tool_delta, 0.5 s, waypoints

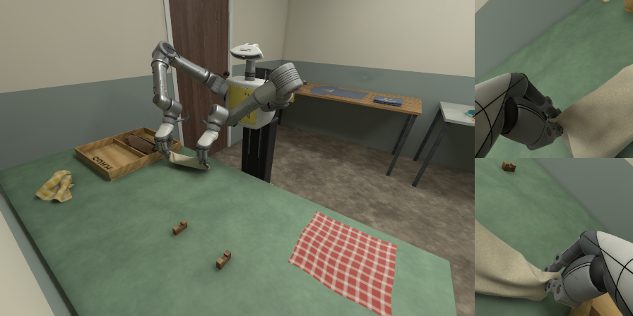R -341 526 954, -1 100 -1, -34 -2 -94, 0, tips 19 52 131, 31 60 137, 6 50 132, -11 52 132. L -144 520 876, -1 100 -1, 44 1 90, 0, tips 19 -51 132, 27 -61 138, 6 -48 133, -11 -52 132. Base. Camera 1410, 1 50 87, 100 -3 0

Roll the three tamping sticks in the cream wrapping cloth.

R500499490t502522488i490478491m500497498r500501500 L500500481t500495497i495516495m500499500 B500500500
